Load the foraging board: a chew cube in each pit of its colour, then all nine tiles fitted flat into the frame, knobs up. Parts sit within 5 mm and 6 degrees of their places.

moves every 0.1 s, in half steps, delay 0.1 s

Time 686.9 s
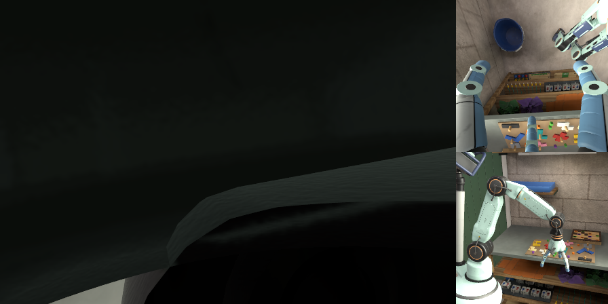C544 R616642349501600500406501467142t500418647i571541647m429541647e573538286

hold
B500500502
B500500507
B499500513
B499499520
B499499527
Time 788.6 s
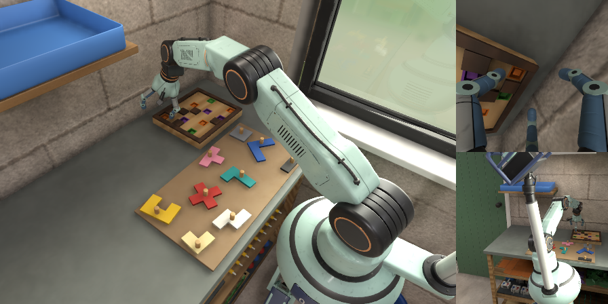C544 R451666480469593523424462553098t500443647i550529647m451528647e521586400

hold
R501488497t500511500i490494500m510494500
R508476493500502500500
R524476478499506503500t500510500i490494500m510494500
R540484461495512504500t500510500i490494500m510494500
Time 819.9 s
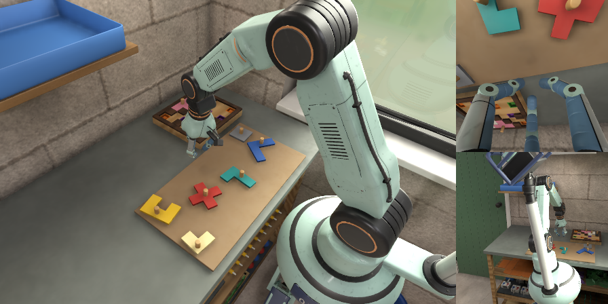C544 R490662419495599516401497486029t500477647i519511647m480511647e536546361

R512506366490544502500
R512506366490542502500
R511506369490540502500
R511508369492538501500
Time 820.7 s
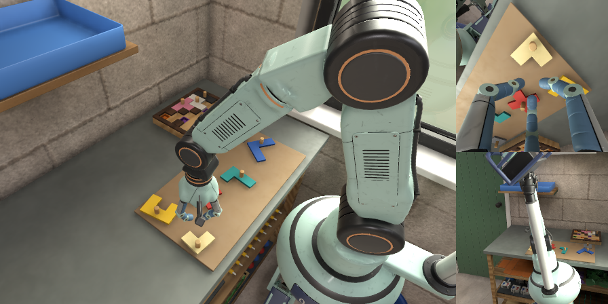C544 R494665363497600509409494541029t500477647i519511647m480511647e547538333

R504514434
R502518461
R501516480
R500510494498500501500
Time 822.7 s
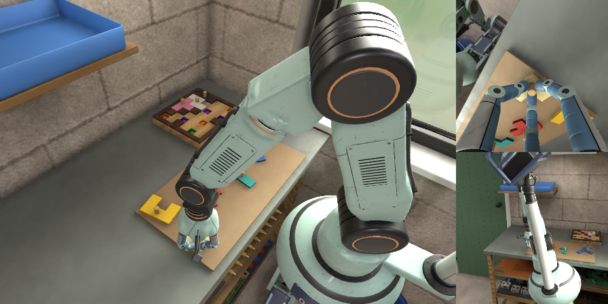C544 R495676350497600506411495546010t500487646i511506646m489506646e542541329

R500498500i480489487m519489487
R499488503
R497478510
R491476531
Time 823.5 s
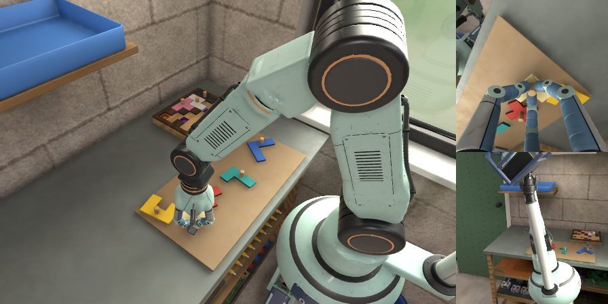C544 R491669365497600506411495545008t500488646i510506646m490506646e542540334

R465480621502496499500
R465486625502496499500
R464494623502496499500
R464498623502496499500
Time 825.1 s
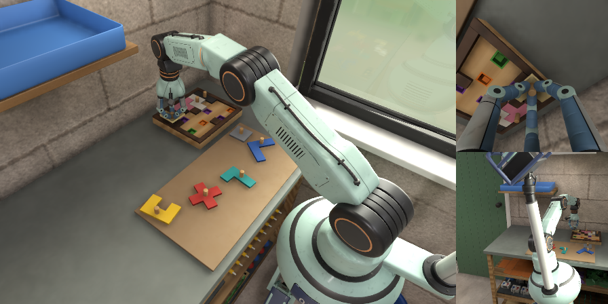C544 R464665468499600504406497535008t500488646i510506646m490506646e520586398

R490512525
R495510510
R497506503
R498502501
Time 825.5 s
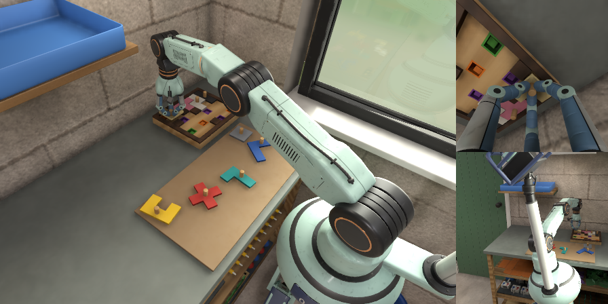C544 R462667473498600505406497535008t500488646i510506646m490506646e519597403

R500502500
R500502500
R500502500
hold
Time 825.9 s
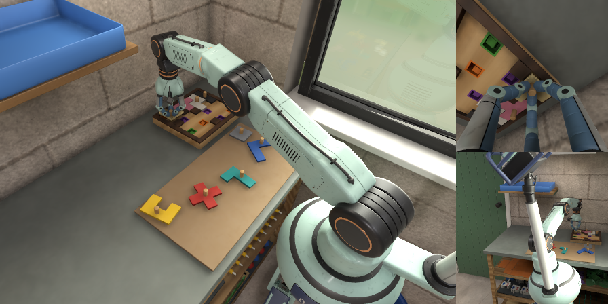C544 R462667473498600505406496535008t500488646i510506646m490506646e519597403

hold
hold
R500502500500498500500
R500506500498496501500
R500510500498496501500
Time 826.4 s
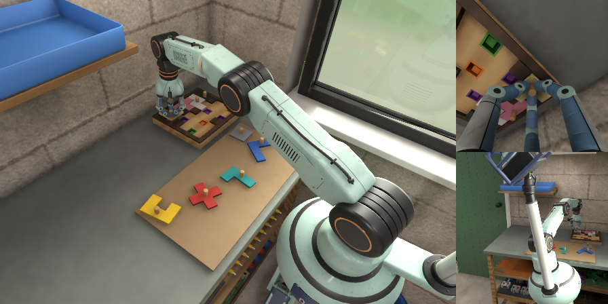C544 R462668473498600505406496534008t500488646i510506646m490506646e519597403

R498512501
R500510500
R500508500
R500506500
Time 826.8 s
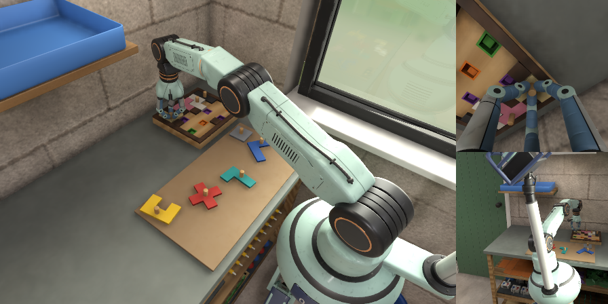C544 R462670473498600504406496533008t500488646i510506646m490506646e519599404

R500506500
R500504500
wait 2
R500502500t500508496i490494494m510494494
Rt500499500i499500500m501500500
Rt500498500i502501500m498501500
Rt500496500i503502500m497502500
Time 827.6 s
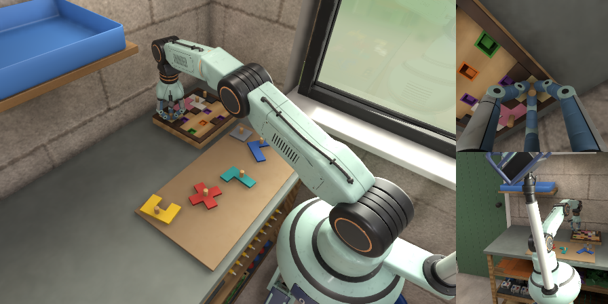C544 R462671473498600505406496533009t500487646i511506646m489506646e519599404

Ri503502500
Ri502501500m498501500
Rt500499500i502501500m498501500
Rt500499500m498501500
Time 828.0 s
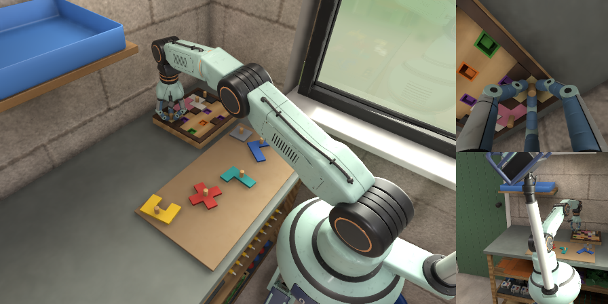C544 R462671473498600505406496533017t500483646i514508646m486508646e519599404

R500492500t500498500
R499476498
R506466487t500495501i504503501m496503501
R517466466500502500500
R528474435500508500500m497502500
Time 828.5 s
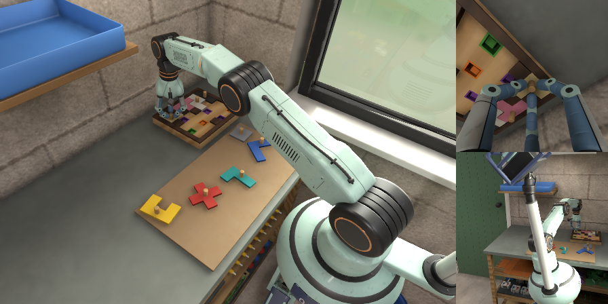C544 R462667472498600505406496533021t500481646i516509646m484509646e519595403

R542484409499514503500i502501500
R550492392499516503500
R556496379498520501500
R558498372496524501500
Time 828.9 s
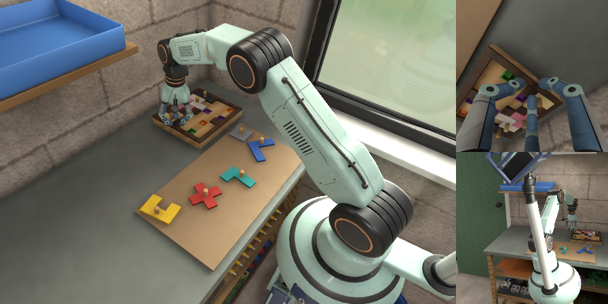C544 R470663454496600505409494541028t500478647i519511647m481511646e523570388

R560500372496526501500
R561502371496526501500
R560504372496524501500
R557508377496522500500
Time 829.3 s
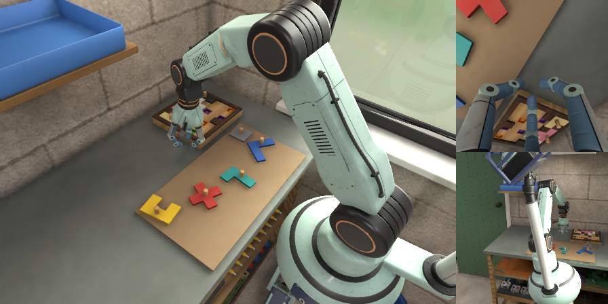C544 R482663426494600505418492557028t500478647i519511647m481511646e531551368

R554510385496520500500
R546512398496516500500
R540514416496510500500
R528516440497504499500
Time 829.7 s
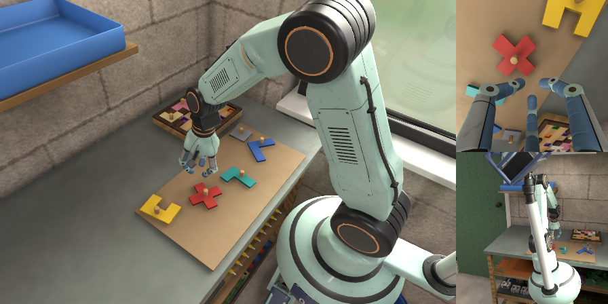C544 R493665401493600505427492568028t500478647i519511647m481511646e540542352

R516520464
R507518484
R501512497
R500506500
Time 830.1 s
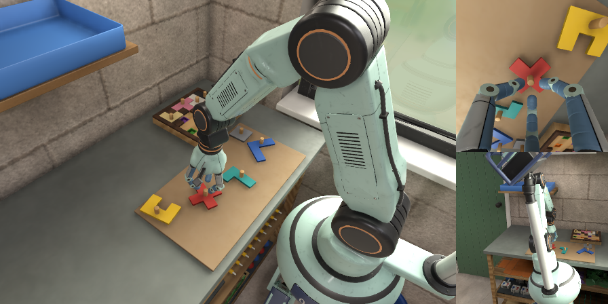C544 R497669392494600504429493570028t500478647i519511647m481511646e541541348

hold
hold
R500510500
R501520502501502502500t500501500i499499500
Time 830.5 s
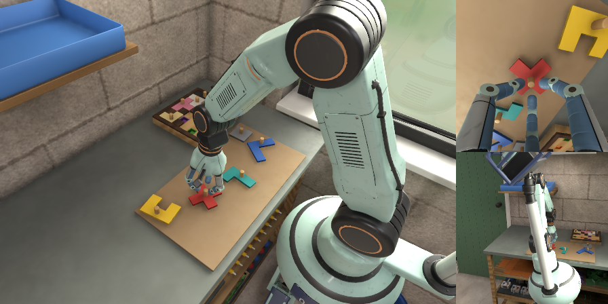C544 R497670391494600504429493570028t500478647i519511647m481511646e540541348

R501528502t500505498i495497498m505497498
R500528500t500505500i496497500m504498500
R500516500t500505500i496498500
Rt500503501i497498501m502499501
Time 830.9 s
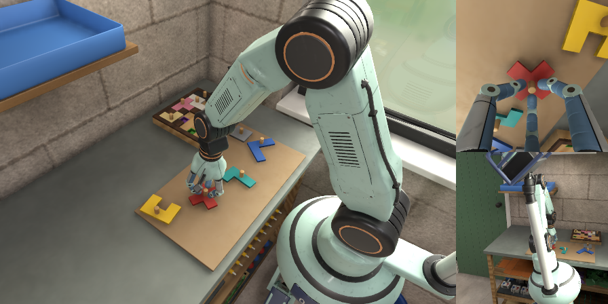C544 R497675392493600504429492570021t500481646i516509646m484509646e537543351

Rt500505500i496498500m503498500
R500500500t500505500i496498500m504498500
Rt500505500i495497500m504498500
Rt500505500m504498500
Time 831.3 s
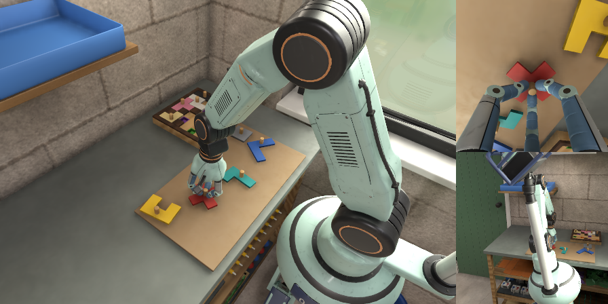C544 R498675392493600504429492570013t500486647i513507647m487508646e537544351

Rt500503498i496497497m504497498
Rt500509495i488493492m511493493
Rt500514491i481489487m518489488
R500498500t500516491i480489487m519489487
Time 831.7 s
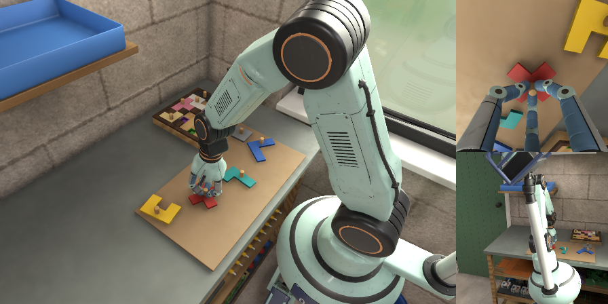C544 R498675392493600504429492570010t500488647i511506647m488507646e537544351

R501488502
R500476511
R500474532500498500500t500514492
R499476558500496500500
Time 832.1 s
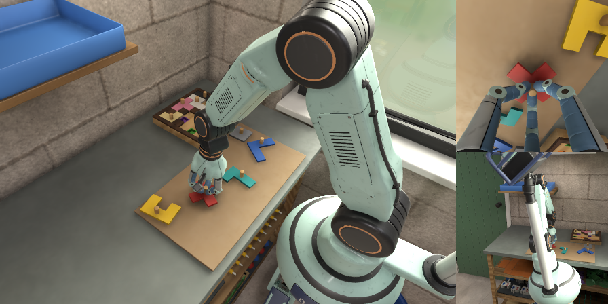C544 R498673393493600504429492570008t500489646i510506646m489507646e538543350

R498478589499492498500
R499478612499488498500
R499480625500484500500
R498482627502484499500
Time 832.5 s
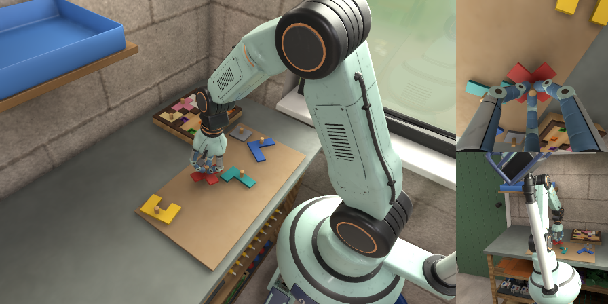C544 R498668411493600503425493566008t500489646i510506646m489507646e538544360

R498484627502482499500
R498486627502482499500
R499488629502482499500
R499490631502482499500
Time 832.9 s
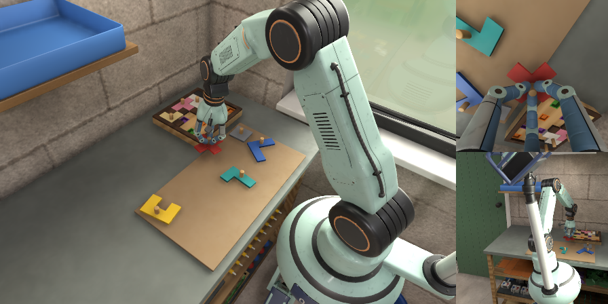C544 R498664439494600502417494555008t500489646i510506646m489507646e537551377

R499490631500482500500
R498492627502482499500
R497494626502484499500
R498496621502486499500
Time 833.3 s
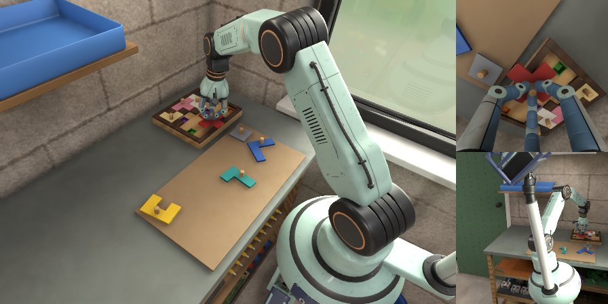C544 R498661471495600500409495542008t500489646i510506646m489507646e537570400

R497498608502488499500
R496502589503492501500
R498510565503496501500
R498520544
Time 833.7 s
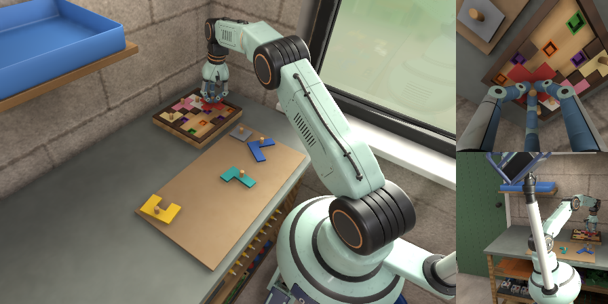C544 R499661490496600500406496535008t500489646i510506646m489507646e538586413

R497524520
R498522507
R498514501
R498508501
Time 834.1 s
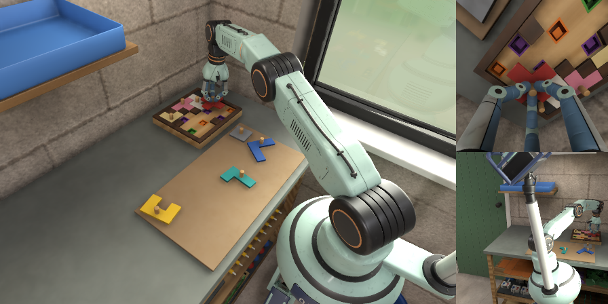C544 R499666496496600500406496535008t500489646i510506646m489507646e538597418

R500504500
R500502500
R500502500
hold
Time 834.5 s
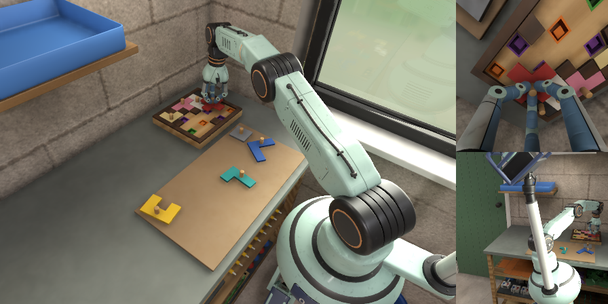C544 R498667496495600501406495535008t500489646i510506646m489507646e538597418

hold
hold
R501502497
R502504495
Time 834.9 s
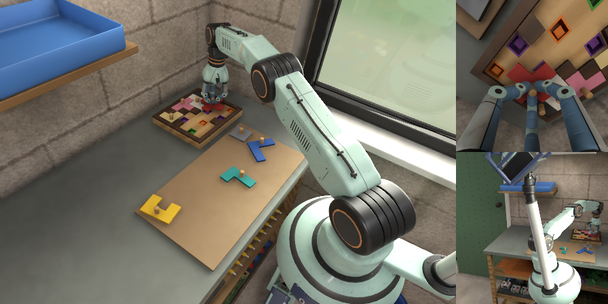C544 R499668496495600501406495535008t500489646i510506646m489507646e538597418

R503504497501502502500
R502504499
R502506499500500500500
R500508500
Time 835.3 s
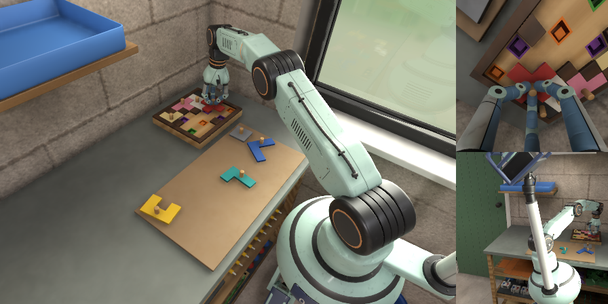C544 R499669496495600501407495535008t500489646i510506646m489507646e538595417

R500508500
R498508501
R498506501i481491487
R500506500
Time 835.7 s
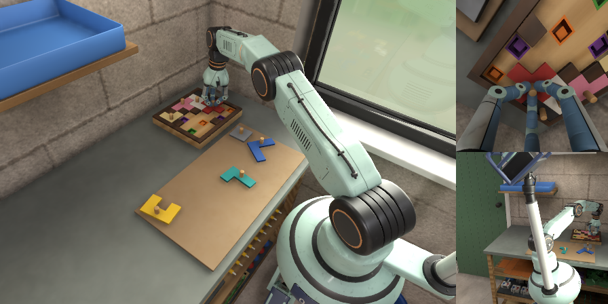C544 R499670496495600501407495535008t500489646i510506646m489507646e538596417

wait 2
Rt500511494i485493491m514491491
Rt500504498i495497497m505497497
Rt500499500i501500500m499501500
Rt500497500i503501500m498502500
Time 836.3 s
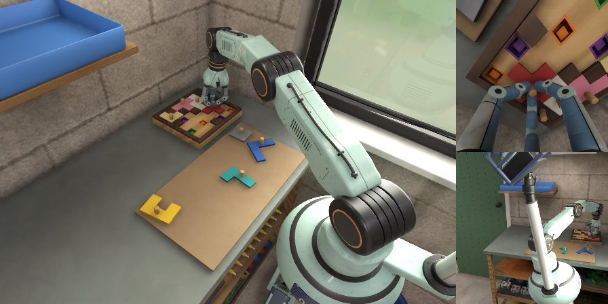C544 R499671496495600501407495535009t500489646i511507646m488507646e538596417

Rt500496500i503502500m497502500
hold
Rt500497500
Rt500497500i502501500
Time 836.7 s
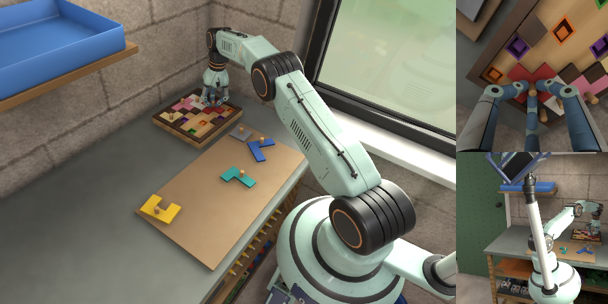C544 R499671496495600501407495535017t500485646i514508646m485509646e538596417

R500498500
R500486500
R503472497t500495500i504502500m496502500
R515468483500506500500
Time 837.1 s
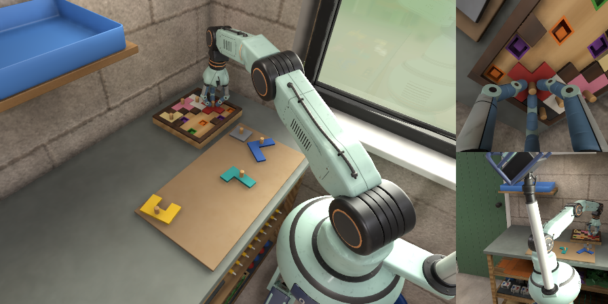C544 R499669496495600501407495535020t500482646i515509646m485509646e538595417

R531472464499512498500i504502501
R553484437499526496500
R571498417498540494500
R578504409498546494500
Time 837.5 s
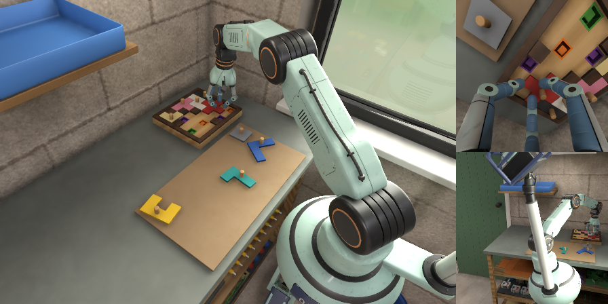C544 R507665485496600501413496548028t500478646i519511647m481511646e540579410

R577506410498544494500
R565508423496534495500
R550510440497524497500
R533516464499514496500
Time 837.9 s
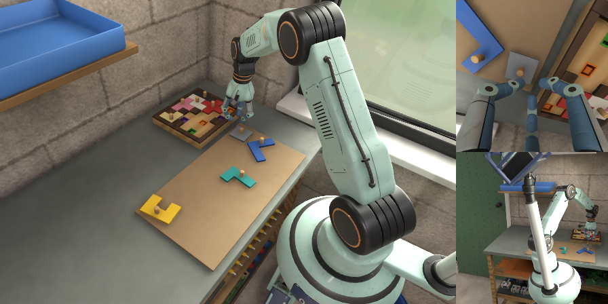C544 R522666468499600501430499571029t500478646i519511647m481511646e546561397

R518518480
R505514492
R499506498
R500502500
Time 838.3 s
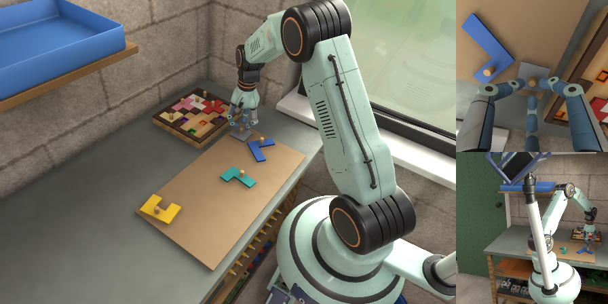C544 R526669464500600501433500574029t500478646i519511647m481511646e547558395

hold
hold
R500512500
R500522500499500503500i499499499m499500500
R500528500t500503499i494496497m504497498
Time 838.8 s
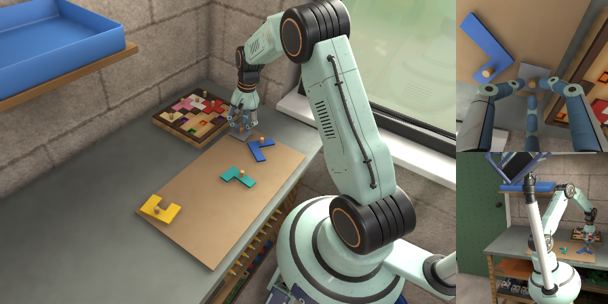C544 R526671464500600501433500574029t500478646i519511647m481511646e547558395

R501526502t500504501i495497500m503498501
R500516500i497498501
R500506500t500503501i498499501m502499501
Rt500505500i496498500m504498500
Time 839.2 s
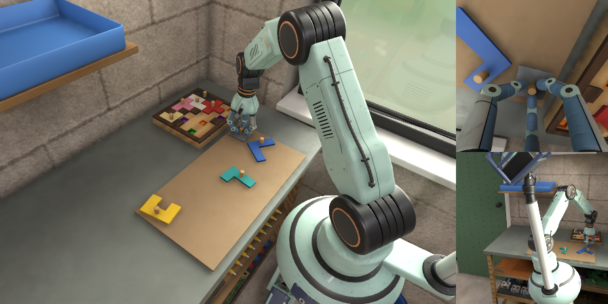C544 R526675464499600500433499574021t500481647i515509647m483509647e546561397

Rt500506500i495498500m505497500
Rt500506500i496498500
Rt500505500i496497500m505497500
Rt500502499i498499499m502499499
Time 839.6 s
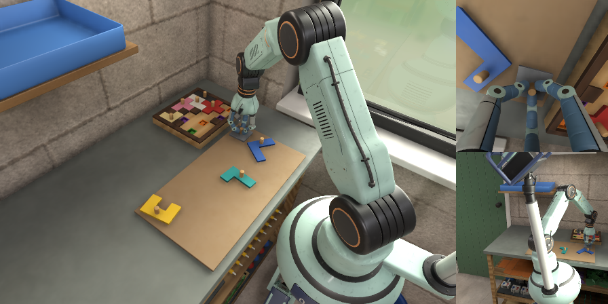C544 R526675464499600500433499574012t500487647i512507647m487507647e546561397

Rt500507496i491494494m510494494
Rt500513492i483490489m517490489
R498498501t500517490i480488486m520488486
R496488501t500516491
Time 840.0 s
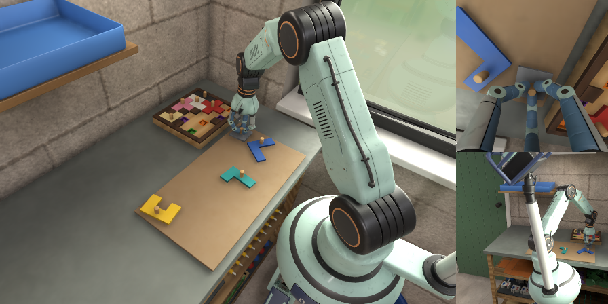C544 R526675464499600500433499574009t500488646i510506646m489506646e546561397

R490476502
R472466506t500515492
R451462513500502500500
R437472516
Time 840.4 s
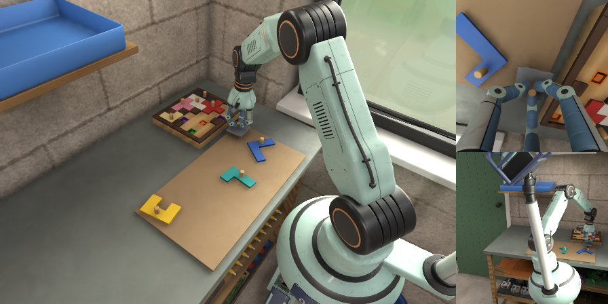C544 R521669465499600500433499574008t500489646i510506646m489506646e545560396

R427484518
R410492522500502500500
R394496526500504500500
R392500525
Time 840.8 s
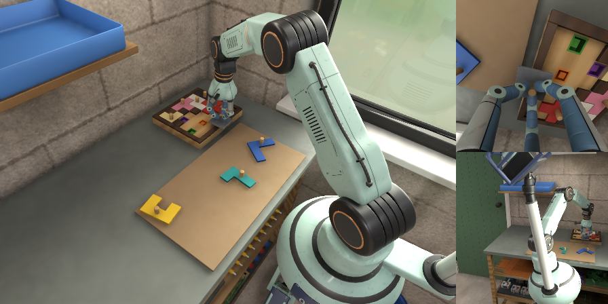C544 R504666469500600500435500576008t500489646i510506646m489506646e539565398

R400500524502502499500
R417500519
R436502516501502502500
R458506512
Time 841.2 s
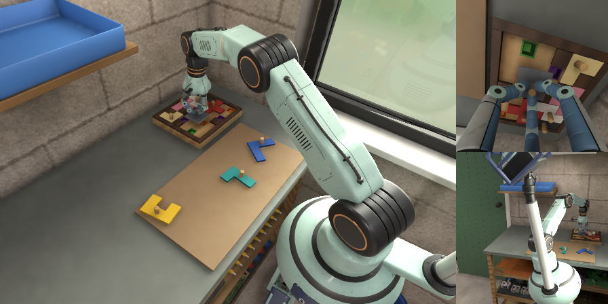C544 R484666474501600500436500577008t500489646i510506646m489506646e529580403

R477508507
R488508502
R496506500
R500504500
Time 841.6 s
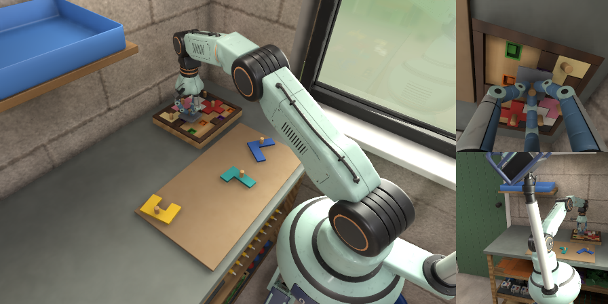C544 R479667476500600500436500577008t500489646i510506646m489506646e526588405

R501502502
R501502502
R500502500
hold
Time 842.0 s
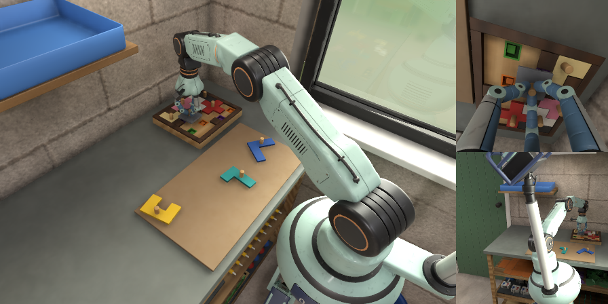C544 R479668476500600501436500577008t500489646i510506646m489506646e526588405

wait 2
R502500499
R505500496499504503500
R505502496
R503502497499502503500
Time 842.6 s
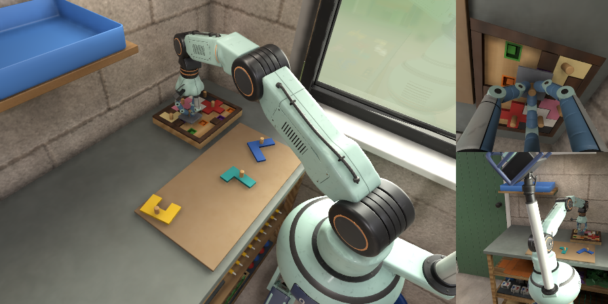C544 R479668475499600500437499578008t500489646i510506646m489506646e526587405

R499504498
R500506500
R500508500
R498508501
